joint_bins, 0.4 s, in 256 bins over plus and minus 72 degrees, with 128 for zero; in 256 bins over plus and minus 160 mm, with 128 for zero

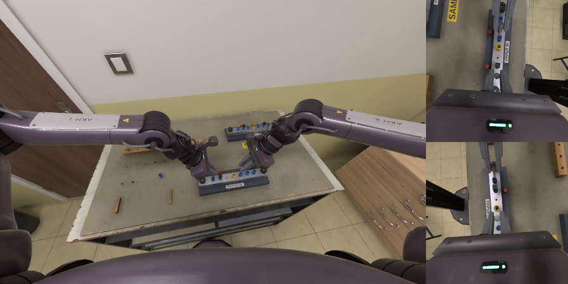R joints 98 60 -107 116 -57 19 -129, 417 -129 133, -7 50 -87, 99 14 0, 12. L joints 100 39 -109 121 -45 0 -90, 400 -11 134, 7 -50 -87, -99 -14 0, 12. Torso joints 797. Base. Head -2 50. Camera 133 -3 624, 64 -2 -77, -3 -100 0

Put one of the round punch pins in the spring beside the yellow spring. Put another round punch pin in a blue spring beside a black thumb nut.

125 127 127 127 131 126 126 1 125 127 126 127 130 125 125 0 128 128 128 128 128 128
